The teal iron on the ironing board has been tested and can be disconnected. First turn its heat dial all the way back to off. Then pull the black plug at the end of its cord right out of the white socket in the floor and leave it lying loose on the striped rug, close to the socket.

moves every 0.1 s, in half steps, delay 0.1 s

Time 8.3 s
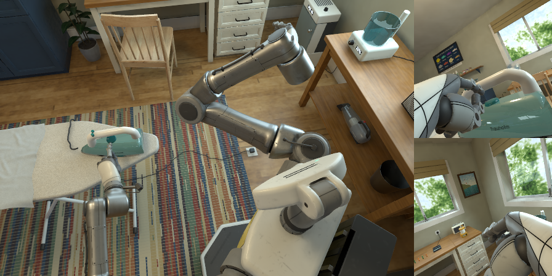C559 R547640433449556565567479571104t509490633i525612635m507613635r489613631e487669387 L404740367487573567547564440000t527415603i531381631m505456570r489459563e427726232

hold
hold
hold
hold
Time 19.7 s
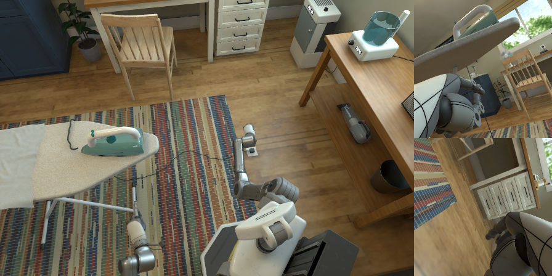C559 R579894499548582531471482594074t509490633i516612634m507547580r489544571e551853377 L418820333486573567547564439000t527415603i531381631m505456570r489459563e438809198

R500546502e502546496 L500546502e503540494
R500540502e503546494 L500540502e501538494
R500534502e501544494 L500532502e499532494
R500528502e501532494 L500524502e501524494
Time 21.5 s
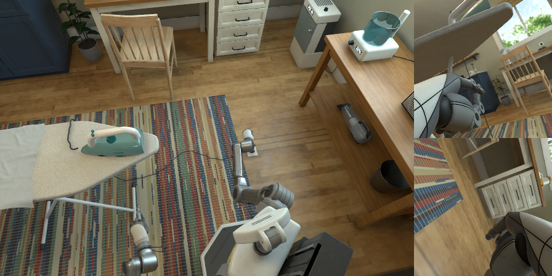C559 R579910499548582531471482594074t509490633i516612634m507547580r489544571e551868377 L419835333486573567547564439000t527415603i531381631m505456570r489459563e438823198

R500560502e502546496 L500558502e507548493
R500558502e502546496 L500558502e507548493
R500552502e502546496 L498552502e505544494
R500548500e500546496 L498546502e503540494
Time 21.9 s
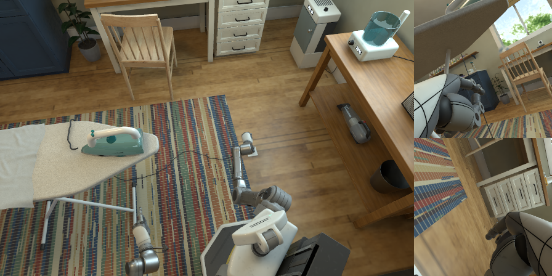C559 R579920499548582531471482594074t509490633i516612634m507547580r489544571e551878377 L419846333486573567547564439000t527415603i531381631m505456570r489459563e438834198

R500548500e500546496 L500544502e503540494
R500550500e500546496 L500546502e503542494
R500548502e502546496 L500546502e503542494
R498550502e502546496 L500548502e503542494
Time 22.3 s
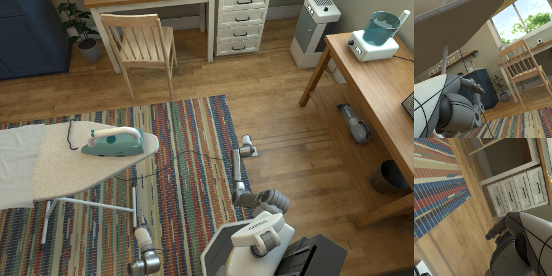C559 R579930499548582531471482594074t509490633i516612634m507547580r489544571e551887377 L418855333486573567547564439000t527415603i531381631m505456570r489459563e438843198

R500548502e502546496 L500546502e503542494
R500548500e500546496 L498546502e503542494
R500548500e500546496 L498546502e503542494
R498550502e500544496 L500548502e503540494
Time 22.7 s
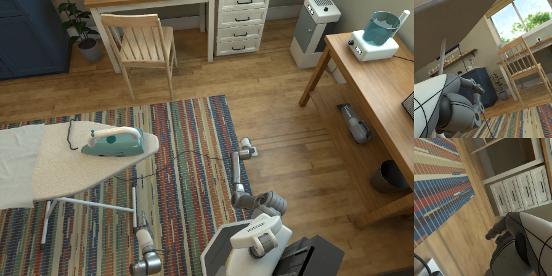C559 R579939499548582531471482594074t509490633i516612634m507547580r489544571e551896377 L418864333486573567547564439000t527415603i531381631m505456570r489459563e438852198

R500546502e500544498 L500544500e503538494
R500538502e500544496 L500536500e499534494
R500526500e500536496 L500524502e498524496
hold
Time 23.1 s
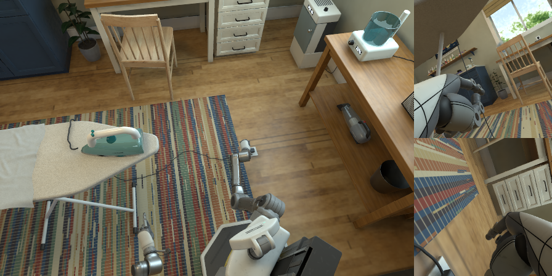C559 R579946499548582531471482594074t509490633i516612634m507547580r489544571e551905376 L418871333486573567547564439000t527415603i531381631m505456570r489459563e438859198

hold
hold
hold
hold
hold
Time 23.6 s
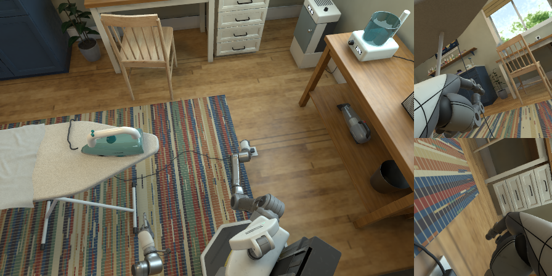C559 R579946499548582531471482594074t509490633i516612634m507547580r489544571e551905376 L418871333486573567547564439000t527415603i531381631m505456570r489459563e438860198

hold
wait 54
R509520507t500503501i500495502
R521536512t501506501i500490502
R527544513t501509500i500487501
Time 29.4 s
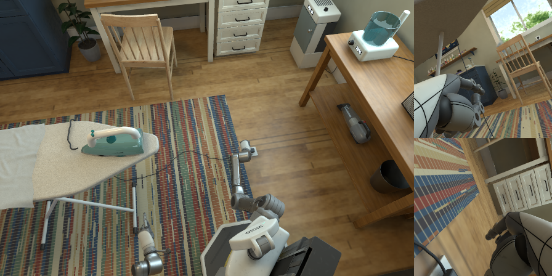C559 R581949500548582531471482594069t509492634i516608635m507547580r489544571e553905378 L418871333486573567547564439000t527415603i531381631m505456570r489459563e438860198

R527544513t502511500i500488500
R527546513t502510500i500491500
R529546515t502510500i500491500
R527548513t502510500i500490500
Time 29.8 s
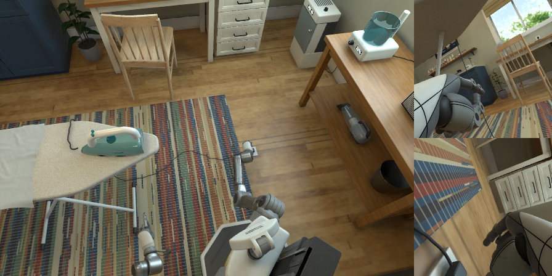C559 R587957503548582531471482594049t511505634i516593636m507547580r489544571e557904382 L418871333486573567547564439000t527415603i531381631m505456570r489459563e438860198

R523544513t502511500i500491500
R517542510t501504500i500497500
R515538510t501504500i500497500
R509538507i500499500
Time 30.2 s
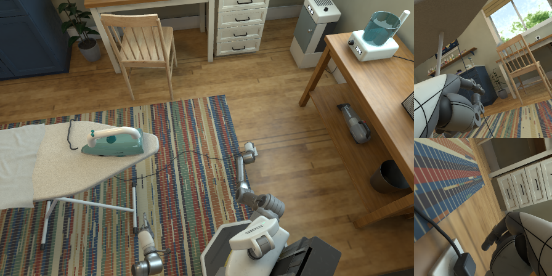C559 R591965505548582531471482594036t513514634i516586636m507547580r489544571e559902387 L418871333486573567547564439000t527415603i531381631m505456570r489459563e438860198

R505534507
R504534504t500502500
R504532504t500504500i501494499m500500499r500500499
R500522504500498500500t500499500i500500499m500500501r501500500
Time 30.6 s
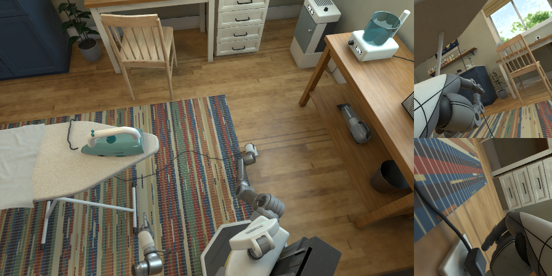C559 R592970505548582531471482594034t513516634i516585636m507547580r489544571e559901390 L418871333486573567547564439000t527415603i531381631m505456570r489459563e438860198

Rt500501500i500501500m500500501r500499500
Rt500499500m500500501r500500501
R498510504
hold
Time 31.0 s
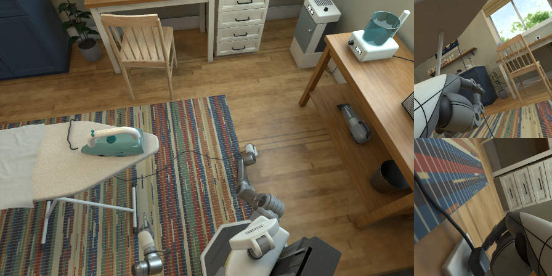C559 R592971505548582531470482594033t513517634i516585635m507547581r489543572e559900392 L418871333486573567547564439000t527415603i531381631m505456570r489459563e438860198

hold
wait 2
R500508502
hold
R500510502
